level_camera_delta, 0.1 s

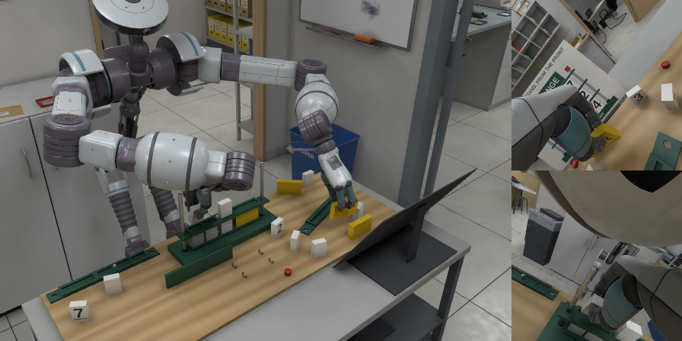R -177 815 1161, -21 97 11, -60 -22 77, 14, tips 21 40 153, 30 74 155, 6 75 154. L 258 858 1256, 22 97 11, -45 0 90, 14, tips 21 -40 152, 30 -74 154, 6 -75 154. Base. Camera 988, 0 51 86, 100 0 0

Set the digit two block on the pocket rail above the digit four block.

R499506499500499501486t503522493i500484495m500493497 L499501499500500500486t503479493i499514495m500507498 B500500500
